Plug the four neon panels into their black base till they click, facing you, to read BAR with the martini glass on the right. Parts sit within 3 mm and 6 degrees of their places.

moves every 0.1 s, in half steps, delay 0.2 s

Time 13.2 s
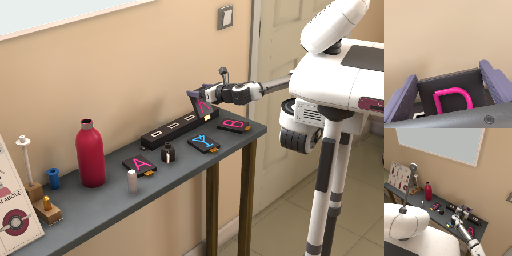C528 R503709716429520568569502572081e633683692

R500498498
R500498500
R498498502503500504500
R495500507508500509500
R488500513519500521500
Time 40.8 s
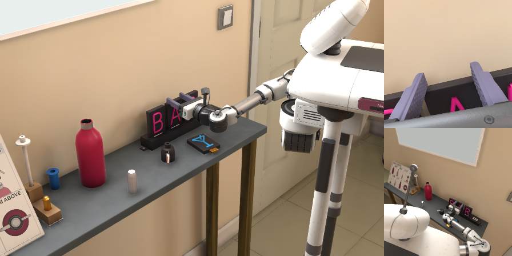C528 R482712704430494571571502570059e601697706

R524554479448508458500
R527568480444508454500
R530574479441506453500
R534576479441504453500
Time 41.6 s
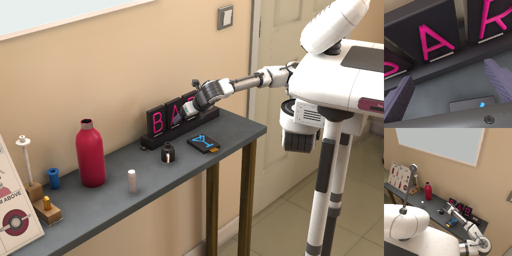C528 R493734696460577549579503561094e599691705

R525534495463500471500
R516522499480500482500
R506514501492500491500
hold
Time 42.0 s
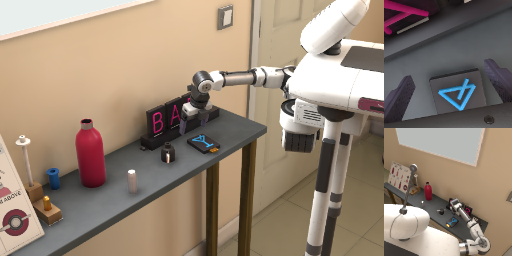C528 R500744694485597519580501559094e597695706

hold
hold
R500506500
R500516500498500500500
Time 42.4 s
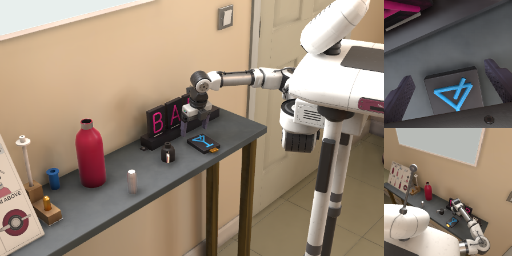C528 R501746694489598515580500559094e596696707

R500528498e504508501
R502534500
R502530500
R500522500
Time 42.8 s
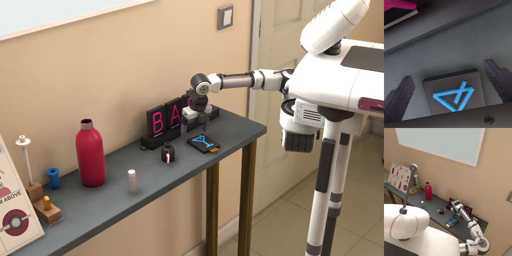C528 R501750694489598515580500559094e596698707

R500510500
R500504500
hold
R500500500500500500460
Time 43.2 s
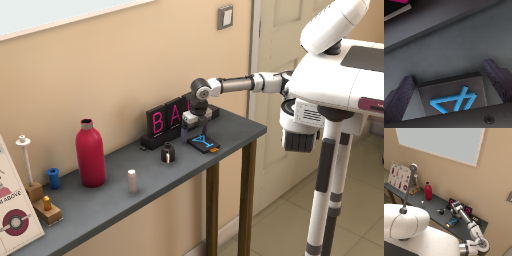C528 R501754694489598515580500560094e596700707

R500500500500500500460
R500500500500500500460
hold
R500500500500500500460
R500500500500500500460
R500500500500500500490
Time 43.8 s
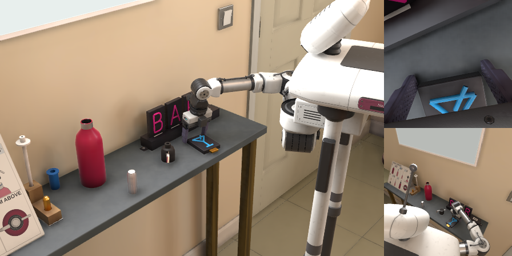C528 R501754694489598515580500560081e596700707

R500500500500500500490
R500500500500500500490
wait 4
R500492502502500502500
R501482506507500507500
R509460523520498518500
R518442539533494532500
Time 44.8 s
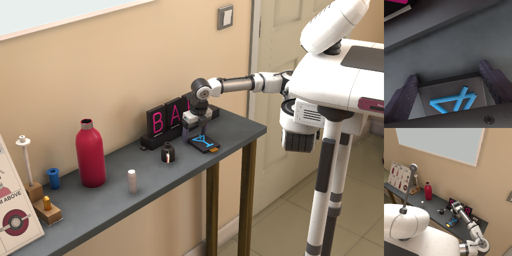C528 R501753694488598516580500560081e597700707

R529428559545492542500
R535422570550494547500e625506464
R537420578553494548500e627520453
R537420580552494546500e626540448
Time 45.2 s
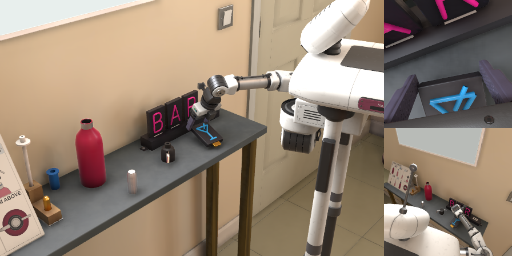C528 R505741703464585538577504563081e611698704

R535422583552494546500
R533424581552494546500
R528426576554496546500
R521426571554496546500
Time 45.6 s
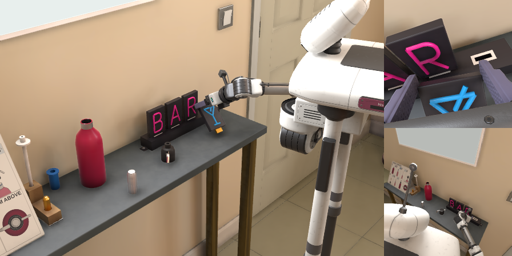C528 R512724720439550562573505568081e635705694

R509434563552496546500
R500446557548496543500
R489468545537498533500
R484488532527498523500
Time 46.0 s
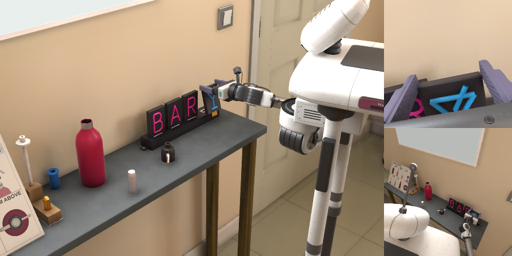C528 R515711734428503569570503572081e645729683

R485500517515498513500
R492504510
R497502505
hold
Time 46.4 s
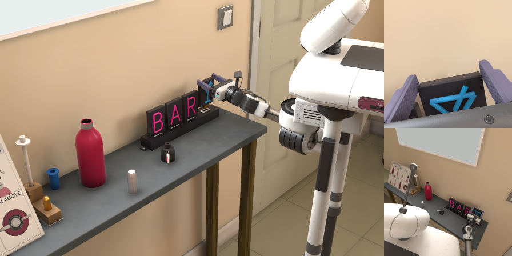C528 R512708740428482567568501573081e638749679

hold
R498502500
R498506500
R500510498
R500514500
R500516500
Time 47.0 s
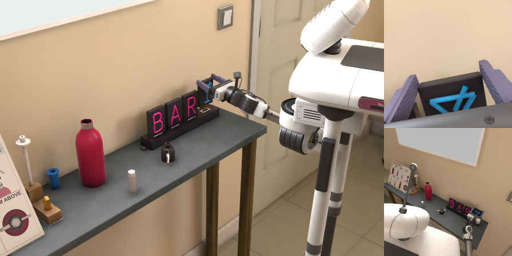C528 R512709740428482567568501573081e637750679

R500518500
R502514500
R500510500
R500504500500500502500
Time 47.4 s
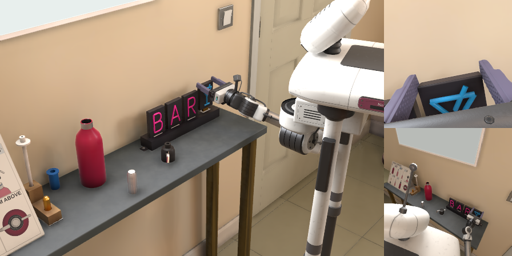C528 R512712740428482567568501573081e637753677

hold
hold
hold
R500500500500500500510
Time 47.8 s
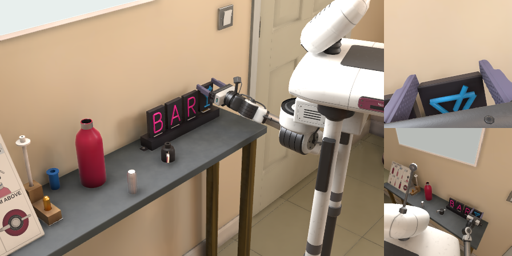C528 R512714740428481567568501573081e637755676

R500500500500500500504
hold
R500498500
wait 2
R500498500
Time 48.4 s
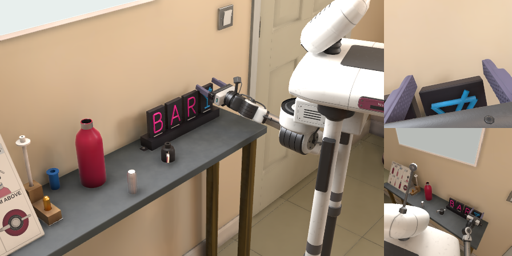C528 R512714740428481567568501573085e637755676

R500494500
R500490500
R500492500
R500496500
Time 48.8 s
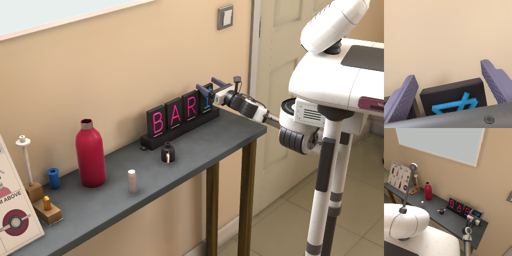C528 R512713740428481567568501573085e637754676

hold
R500500500500500500474
hold
hold
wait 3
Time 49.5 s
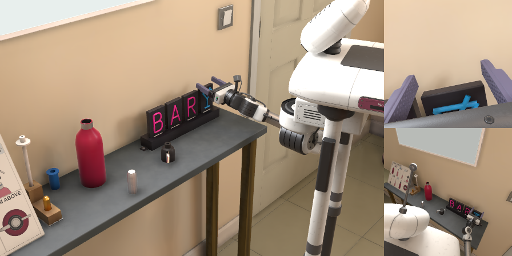C528 R512712740428481567568501573085e637753677

hold
R500504500
R500508500
R500512500
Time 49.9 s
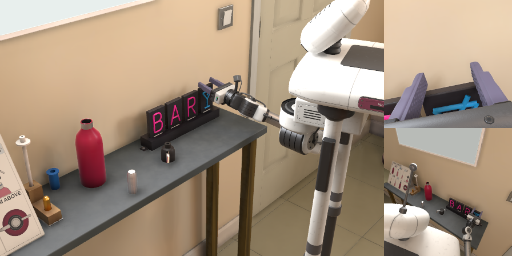C528 R512712740428481567568501573059e637753677

R500512500
R500512500
R498516502
R498522502
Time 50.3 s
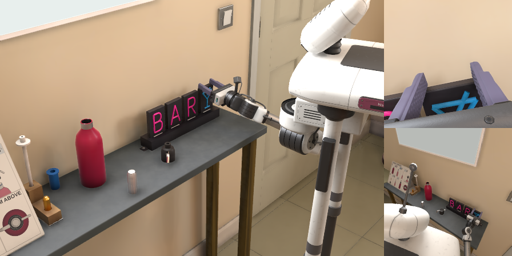C528 R512713740428481567568501573059e637755676

R498526502
R496530503
R498504502498500498500
hold
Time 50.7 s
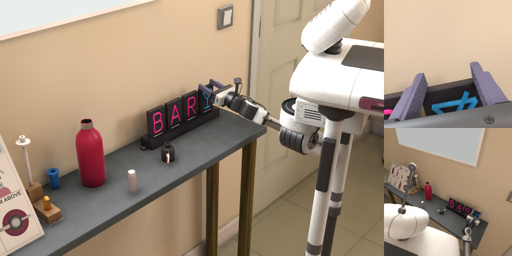C528 R512714739428479567568501573059e636757675

hold
hold
hold
hold
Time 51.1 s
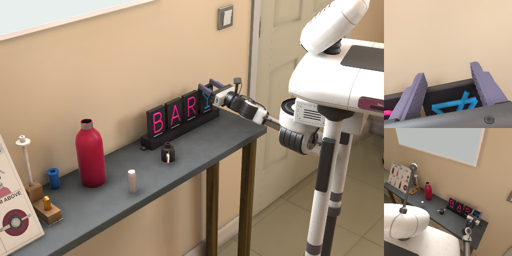C528 R512714740428479567568501573059e636756675

R507500494498500498500
R516494487
R529488474498502498500
R537484464
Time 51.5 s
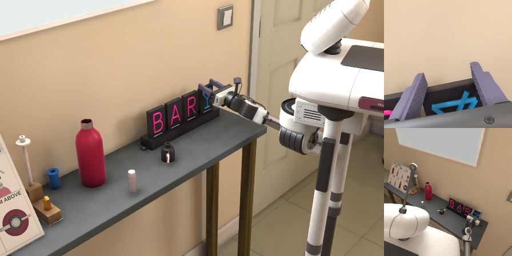C528 R512714739428480567568501573059e637756675

R527490472e540466488
Re534448507
Re526436519
Re523432522
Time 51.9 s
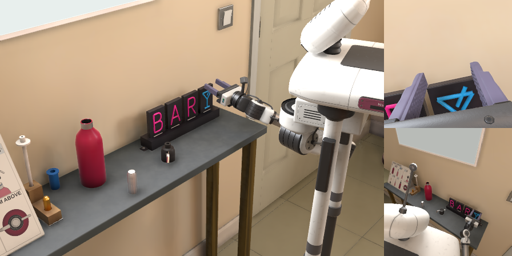C528 R519711734429481568569501573059e644752672

Re521430520
Re518432519
Re514426520
Re512420520
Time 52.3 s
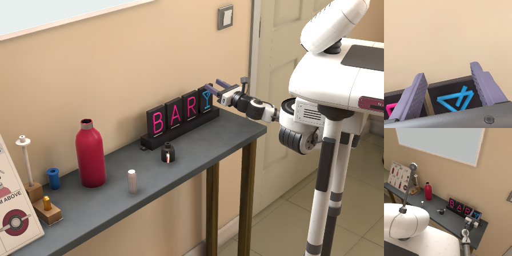C528 R519711734429481568569501573059e649738676

Re508418519
Re504414518
Re497412517
Re493410516
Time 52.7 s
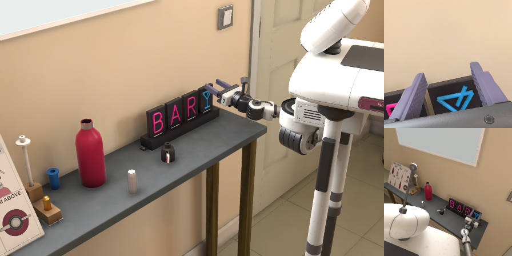C528 R519711734429481567569501573059e651723680

R500500498500500500540e490412512
R515496485500500500540e507436493
R532492469500500498540e528462470
R536490466500500498538e535474462
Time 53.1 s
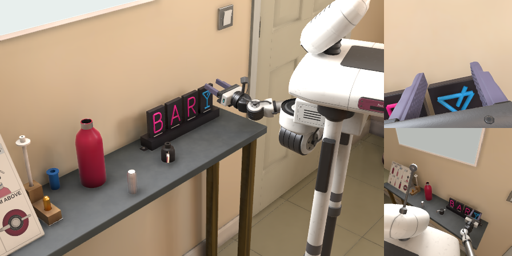C528 R519711734429480567568501573059e650705683

R526490476500500500500e523476473
R512498487e510484488
Re502490498
hold
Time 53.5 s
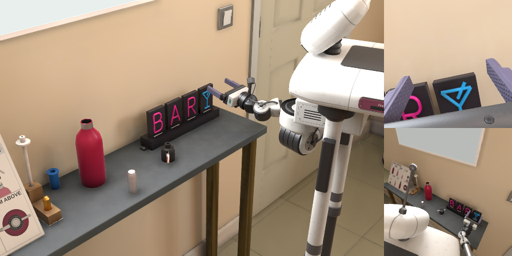C528 R525709728428481567568501573100e655698677

hold
hold
hold
hold
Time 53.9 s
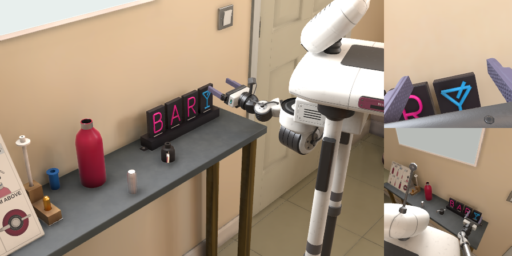C528 R525709727429481567568501573100e655697677

hold
hold
hold
hold
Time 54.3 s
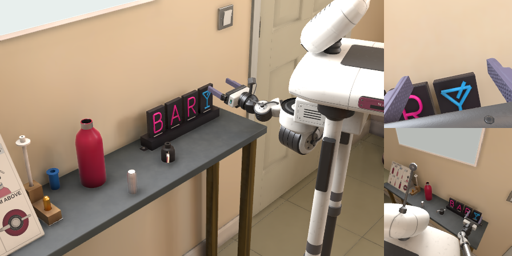C528 R525709727429481567568501573100e655697677

hold
hold
hold
hold
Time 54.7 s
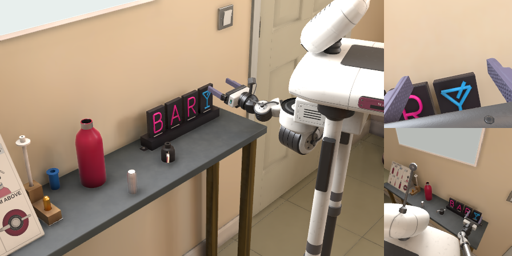C528 R525709727429481567568501573100e655697677

done
